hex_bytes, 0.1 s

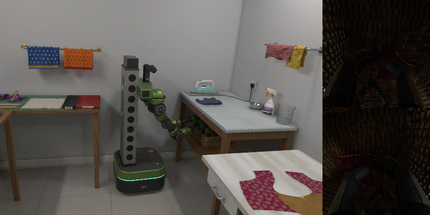R 553 1058 2363, 2 100 8, -96 4 -27, 0, tips 0 -6 143, 12 6 145, -12 7 146. L 523 1060 2466, 5 100 -5, 96 -4 28, 0, tips 0 6 143, 12 -7 145, -12 -7 145. Base. Camera 1478, 2 30 96, 100 -6 0

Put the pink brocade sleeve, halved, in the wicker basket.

803806805800800800FFF8008008008008008008008008007FF7F7806800800800FF9800800800800800800800800800800800800
